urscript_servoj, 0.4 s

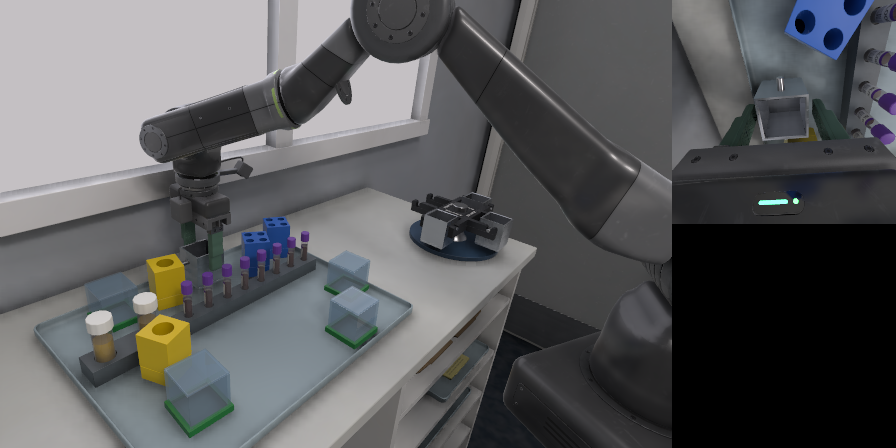R joints -48 66 46 0 68 -66, 567 470 875, -1 0 -100, -91 -41 1, 68. Torso joints 484. Base. Camera -130 561 1264, 81 -41 -42, -41 -91 8
servoj([-0.8405, 1.1555, 0.8058, 0.0041, 1.1821, -1.1586])
rq_move(98)
set_torso([0.484])
set_base([0.000, 0.000, 0.0000])

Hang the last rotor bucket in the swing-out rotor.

servoj([-0.8431, 1.1543, 0.8090, -0.0044, 1.1774, -1.1528])
rq_move(112)
